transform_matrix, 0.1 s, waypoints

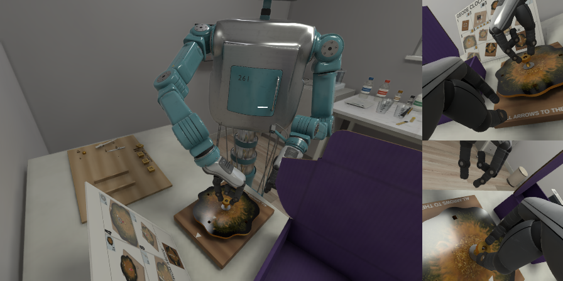R 557 -14 878, 0 0 -100, 11 99 0, 9, tips 15 28 125, 16 59 126, 7 44 65. L 473 95 877, 21 -30 -93, -96 12 -25, 5, tips 15 -32 124, 16 -61 125, 6 -44 75. Base. Camera 953 16 1288, -85 -18 -50, -24 97 5
right matrix: -0.994 0.107 -0.002 0.557 0.107 0.994 -0.002 -0.014 0.002 -0.002 -1.000 0.878; gripper: 0.009; thumb: 0.015 0.028 0.125; index: 0.016 0.059 0.126; middle: 0.007 0.044 0.065
left matrix: -0.192 -0.959 0.207 0.473 -0.946 0.125 -0.298 0.095 0.260 -0.253 -0.932 0.877; gripper: 0.005; thumb: 0.015 -0.032 0.124; index: 0.016 -0.061 0.125; middle: 0.006 -0.044 0.075
base: 0.000 0.000 0.000

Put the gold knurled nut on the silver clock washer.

right matrix: -0.993 0.114 0.003 0.557 0.114 0.993 -0.002 -0.014 -0.003 -0.002 -1.000 0.866; gripper: 0.000; thumb: 0.015 0.036 0.123; index: 0.017 0.052 0.124
left matrix: -0.200 -0.958 0.206 0.473 -0.945 0.132 -0.300 0.095 0.260 -0.255 -0.931 0.877; index: 0.015 -0.062 0.125
base: 0.000 0.000 0.001
